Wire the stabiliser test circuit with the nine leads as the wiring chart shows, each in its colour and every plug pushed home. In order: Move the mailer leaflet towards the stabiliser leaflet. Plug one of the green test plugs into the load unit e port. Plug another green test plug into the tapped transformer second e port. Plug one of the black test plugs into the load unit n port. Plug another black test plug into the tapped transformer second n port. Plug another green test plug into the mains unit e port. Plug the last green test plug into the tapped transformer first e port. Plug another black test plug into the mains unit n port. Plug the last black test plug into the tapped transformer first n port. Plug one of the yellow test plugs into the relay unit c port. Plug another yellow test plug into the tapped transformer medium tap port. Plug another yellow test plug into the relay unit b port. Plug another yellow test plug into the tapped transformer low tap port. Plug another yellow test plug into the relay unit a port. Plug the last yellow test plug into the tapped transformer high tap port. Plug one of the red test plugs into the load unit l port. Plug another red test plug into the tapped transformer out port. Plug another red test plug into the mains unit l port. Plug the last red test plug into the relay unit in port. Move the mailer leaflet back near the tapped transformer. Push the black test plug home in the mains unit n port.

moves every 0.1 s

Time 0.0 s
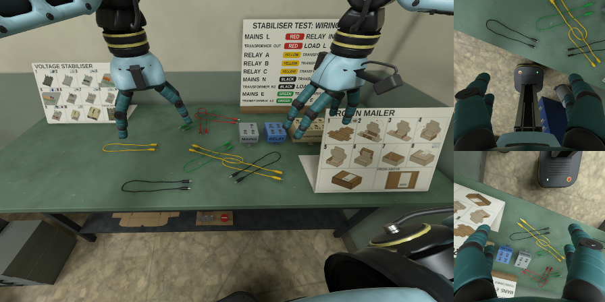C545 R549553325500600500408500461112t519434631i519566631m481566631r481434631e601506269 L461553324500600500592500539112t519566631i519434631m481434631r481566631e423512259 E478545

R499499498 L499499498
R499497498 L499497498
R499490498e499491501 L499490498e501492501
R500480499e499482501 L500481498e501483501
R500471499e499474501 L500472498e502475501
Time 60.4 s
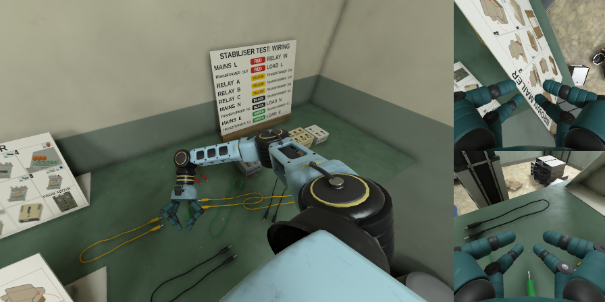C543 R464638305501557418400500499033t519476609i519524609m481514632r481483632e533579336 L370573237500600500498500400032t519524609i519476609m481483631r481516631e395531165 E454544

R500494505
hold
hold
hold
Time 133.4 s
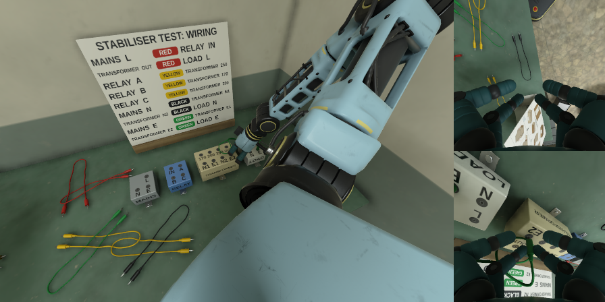C550 R507629352462591515455496411033t519476609i519524609m481512630r481490629e563513326 L370570212500600500518500402032t519524609i519476609m481483631r481516631e409528148 E443550

R501506500
hold
hold
R501503500
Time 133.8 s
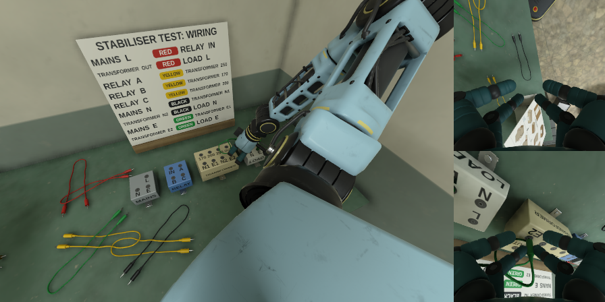C550 R507630352462591515455496411033t519476609i519524609m481512630r481490629e565515326 L370570212500600500518500402032t519524609i519476609m481483631r481516631e409528148 E443550

hold
hold
Rm500503499r500497499
Rm500509500r500492498
Rm500509499r500493498
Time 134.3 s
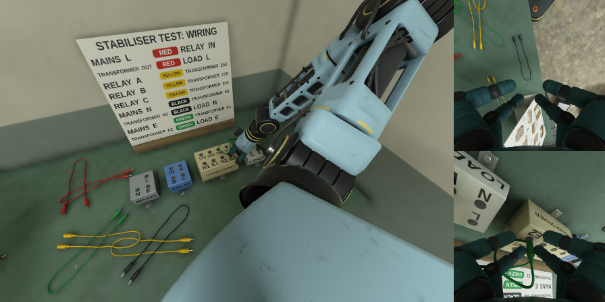C550 R507630352462591515455496411033t519476609i519524609m481515630r481488628e565515326 L370570212500600500518500402032t519524609i519476609m481483631r481516631e409528148 E443550

Rm500510500r500492498
Rm500501501r500496502
Rm500497501r500500503
Rm500495501r500504503
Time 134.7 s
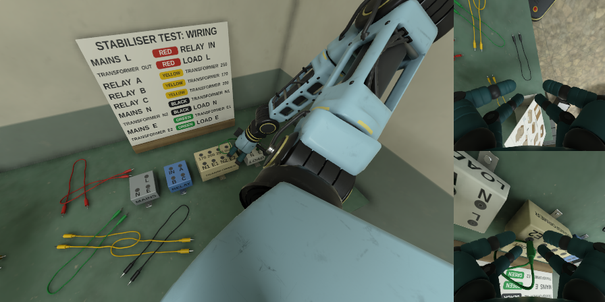C550 R507630352462591514455495411033t519476609i519524609m481520631r481481629e565515326 L370570212500600500518500402032t519524609i519476609m481483631r481516631e409528148 E443550

Rr500502503
hold
hold
R500490499501500496500
R500482499501500492500
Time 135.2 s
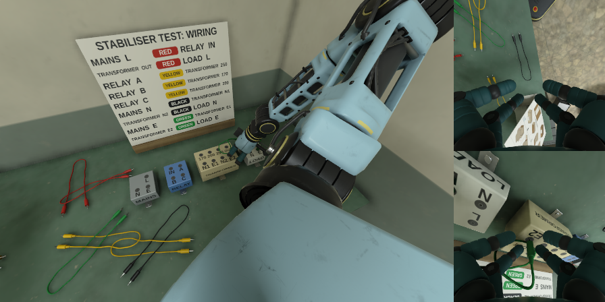C550 R507630352463592514455496411033t519476609i519524609m481517631r481483631e565515326 L370570212500600500518500402032t519524609i519476609m481483631r481516631e409528147 E443550

R500482498501500492500
hold
hold
hold
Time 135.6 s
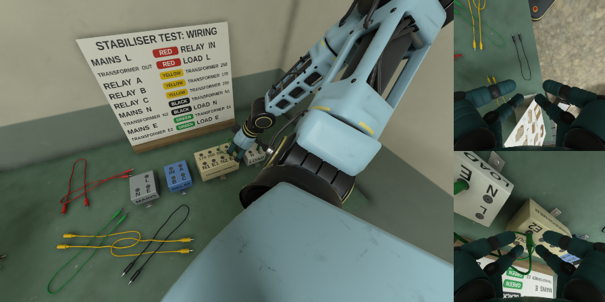C550 R508626352469594515455500411033t519476609i519524609m481517631r481483631e562510324 L370570212500600500518500402032t519524609i519476609m481483631r481516631e409528148 E443550

hold
hold
hold
Rm500485496r500515495
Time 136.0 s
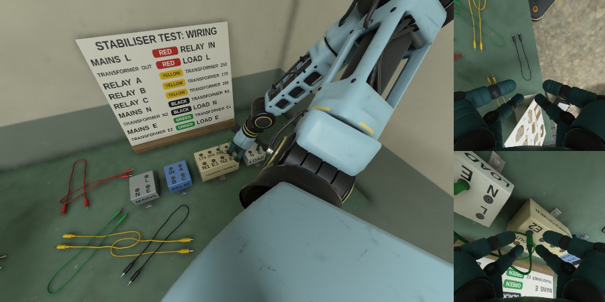C550 R507626352469594515455500411033t519476609i519524609m481517631r481483631e561510324 L370570212500600500518500402032t519524609i519476609m481483631r481516631e409528147 E443550

Rm500483493r500517493
Rm500483493r500517493
Rm500484492r500516492
Rm500484491r500516491
hold
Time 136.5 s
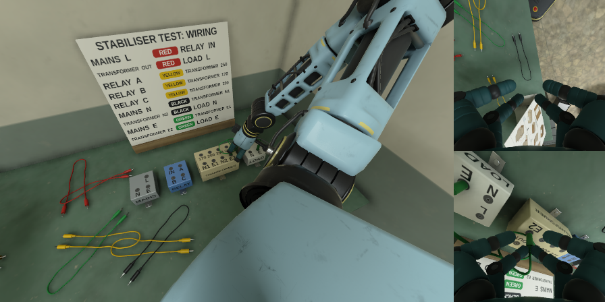C550 R508626352469594515455500411033t519476609i519524609m481509628r481491628e562510324 L370570212500600500518500402032t519524609i519476609m481483631r481516631e409528147 E443550

hold
Rr500515492
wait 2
R500502499
R500505499
R500508499
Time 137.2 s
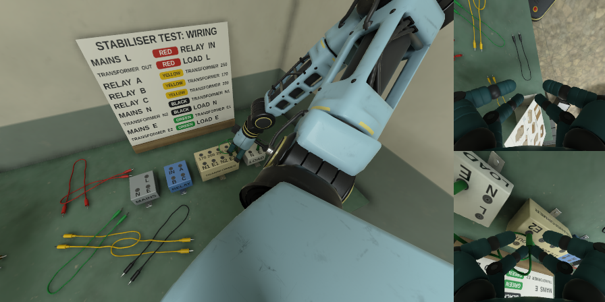C550 R507626352469594516455500411033t519476609i519524609m481508628r481491628e562510325 L370570212500600500518500402032t519524609i519476609m481483631r481516631e409528148 E443550

R501510500
R502511500
R502512500
R502513500
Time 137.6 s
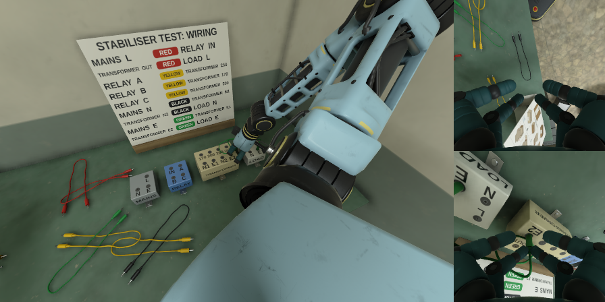C550 R507628352468594516455500411033t519476609i519524609m481508627r481491627e563513326 L370571212500600500518500402032t519524609i519476609m481483631r481516631e409528148 E443550

R502511501
R503510501
R502510501
R501510500
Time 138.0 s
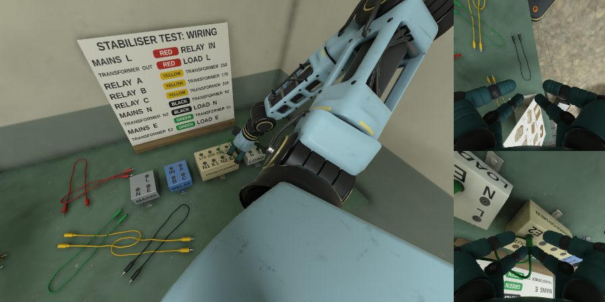C550 R507629353468593517455500411033t519476609i519524609m481508627r481491627e564514327 L370571212500600500518500402032t519524609i519476609m481483631r481516631e409528149 E443550

R501510499
hold
R501508499
R501505499
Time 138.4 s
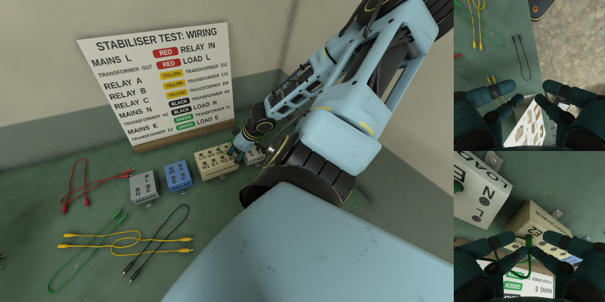C550 R507629353468593517455501411033t519476609i519524609m481508627r481491627e565514326 L370571212500600500518500402032t519524609i519476609m481483631r481516631e409528148 E443550

R502502500
R502501500
hold
hold
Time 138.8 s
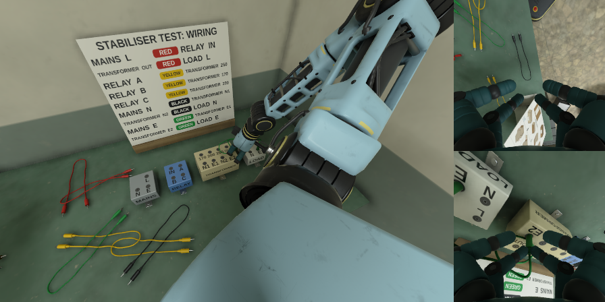C550 R507628352469594516455500411033t519476609i519524609m481508627r481491627e563513326 L370570212500600500518500402032t519524609i519476609m481483631r481516631e409528148 E443550

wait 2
Rm500501499r500499499
Rm500507498r500493498
Rm500507498r500493498
Rm500507498r500493498
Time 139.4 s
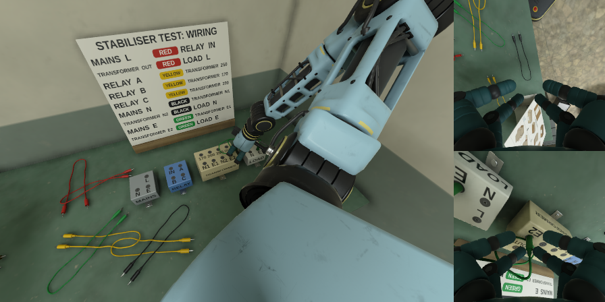C550 R507629352469594515455500411033t519476609i519524609m481514625r481486626e563513326 L370570212500600500518500402032t519524609i519476609m481483631r481516631e409528148 E443550

Rm500507501r500492501
Rm500503503r500497503
Rm500498503r500502503
Rm500496503
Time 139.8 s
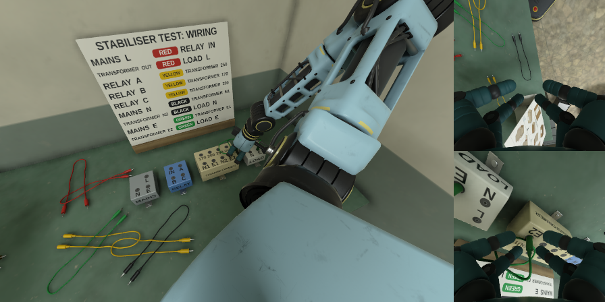C550 R507629352469594515455500411033t519476609i519524609m481517628r481483628e563513326 L370570212500600500518500402032t519524609i519476609m481483631r481516631e409528148 E443550

Rm500498503r500502503
Rm500501503r500500503
hold
hold
R496488514e493493499
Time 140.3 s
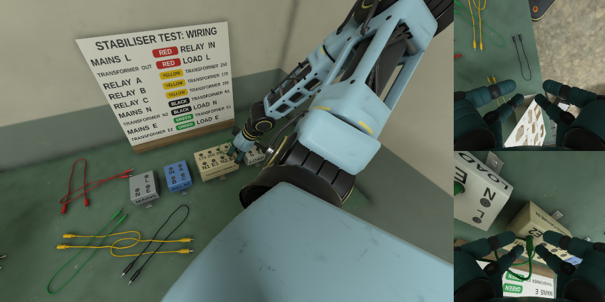C550 R507629352469594515455500411033t519476609i519524609m481517631r481483631e563513326 L370570212500600500518500402032t519524609i519476609m481483631r481516631e409528147 E443550

R491476529500501499500e500496496
R485463544500502499500
R480454551
R477448554499503500500
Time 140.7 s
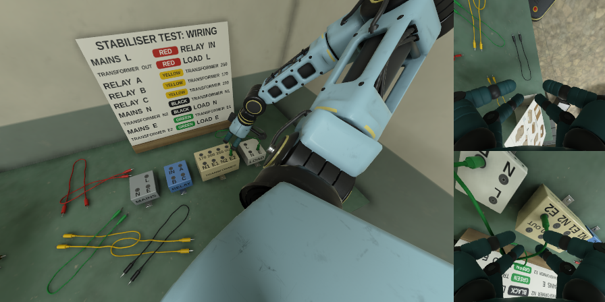C550 R504620363471594516454501411033t519476609i519524609m481517631r481484631e565513325 L370570212500600500518500402032t519524609i519476609m481483631r481516631e409528148 E443550

R475445553498505499500
R471442546498509498500e492509514
R466440533497513496500e483501515
R461443503495520494500e474486510
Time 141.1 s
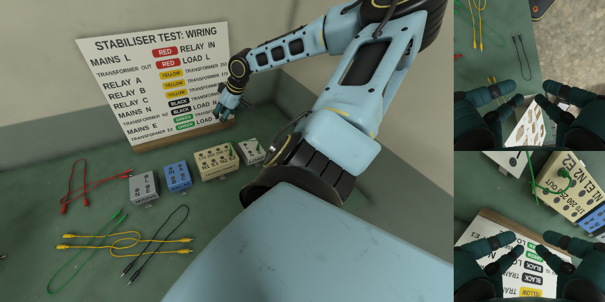C550 R495602379475595516447500415033t519476609i519524609m481517631r481484631e564517328 L370570212500600500518500402032t519524609i519476609m481483631r481516631e409528147 E443550

R458448473494527492500e466474503
R456452451492531491500e461465496
R456455441491533491500e460469496
R454456440489533492500e461481502
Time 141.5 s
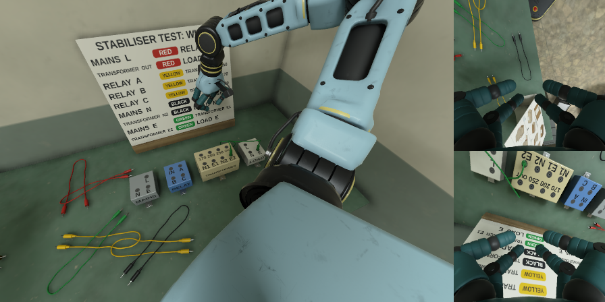C550 R482586368489598514424500436033t519476609i519524609m481517631r481484631e553508327 L370570212500600500518500402032t519524609i519476609m481483631r481516631e409528147 E443550

R451458445488533493500e458490508
R445462460488531495500e450498515
R442468474489527496500e445503517
R455480486491519498500e456506514
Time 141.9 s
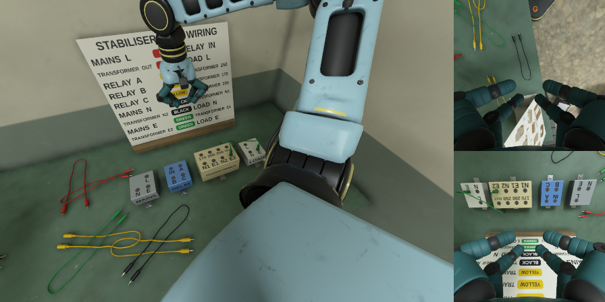C550 R468574355499600506408501462033t519476609i519524609m481517631r481484631e539505330 L370570212500600500518500402032t519524609i519476609m481483631r481516631e409528148 E443550

R473490492e474506509
hold
hold
hold
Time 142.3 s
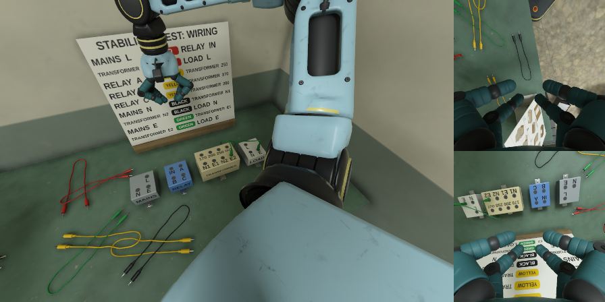C550 R459571352501600500404501474033t519476609i519524609m481517631r481484631e533506332 L370570212500600500518500402032t519524609i519476609m481483631r481516631e410528147 E443550

hold
hold
hold
R501500500
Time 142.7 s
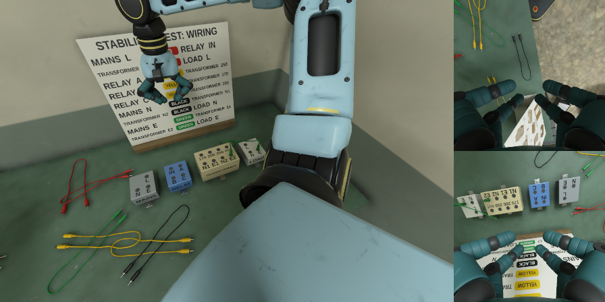C550 R459571352500600500404500474033t519476609i519524609m481517631r481484631e532506332 L370570212500600500518500402032t519524609i519476609m481483631r481516631e409528147 E443550

R501500501
hold
R501500500
hold
hold
